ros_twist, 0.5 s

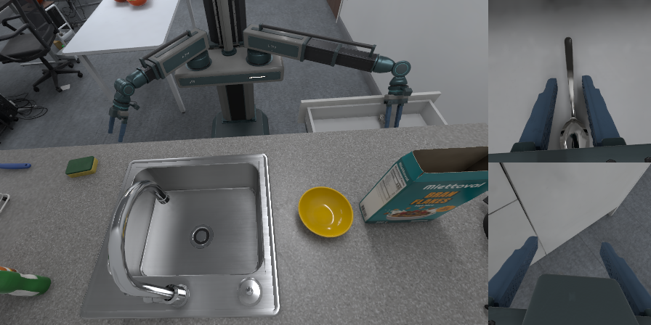R 497 -551 59, 51 -44 -74, -65 -76 0, 80. L 523 745 41, 58 1 -81, 1 -100 0, 31. Camera 1213 125 836, -55 -6 -83, 1 100 -7

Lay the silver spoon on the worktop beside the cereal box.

right_twist: {linear: {x: 0.001, y: 0.001, z: -0.001}, angular: {x: 0.00, y: 0.00, z: 0.00}}
right_gripper: {position: 0.080}
left_twist: {linear: {x: -0.007, y: -0.001, z: -0.016}, angular: {x: 0.00, y: 0.11, z: -0.01}}
left_gripper: {position: 0.031}
